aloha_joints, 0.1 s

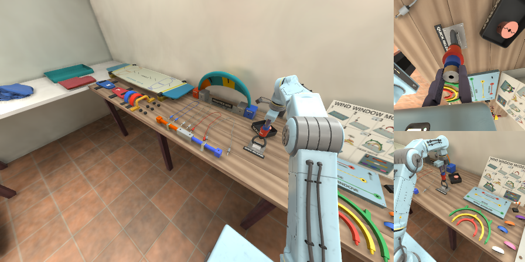R joints -29 48 -15 53 -18 96 79, 658 252 1016, 0 0 -100, 100 -3 0, 26. Torso joints 467. Base. Camera 6 234 1459, 58 44 -69, 60 -80 0
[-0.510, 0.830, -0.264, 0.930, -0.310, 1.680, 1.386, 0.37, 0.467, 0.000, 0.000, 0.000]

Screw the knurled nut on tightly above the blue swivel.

[-0.539, 0.825, -0.342, 0.955, -0.257, 1.683, 1.826, 0.00, 0.467, 0.000, 0.000, 0.000]
